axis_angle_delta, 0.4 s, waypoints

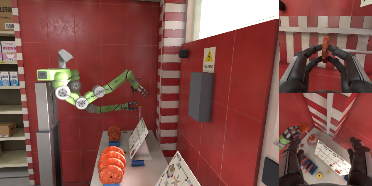R 740 80 554, 50 41 -76, 63 -78 0, 126, tips 18 -74 147, 18 74 147, -18 74 147, -18 -74 147. L 738 348 358, 96 -26 13, 13 -3 -99, 8, tips 18 11 146, 18 -13 146, -18 -13 146, -18 11 146. Base. Camera 538 -1669 864, 11 98 -17, 99 -11 1

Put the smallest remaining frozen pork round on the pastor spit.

right position: 0.0 0.0 0.0; thumb: 0.0 0.0 0.0; index: 0.0 0.0 0.0; middle: 0.0 0.0 0.0; ring: 0.0 0.0 0.0
left position: 0.0 0.0 -0.8; rotation: -0.41 -0.88 0.23 0.1; gripper: 0.0; thumb: 0.0 -3.1 -2.0; index: 0.0 4.3 -3.0; middle: 0.0 4.3 -3.1; ring: 0.0 -4.2 -3.0
base: 0.0 0.0 0.0
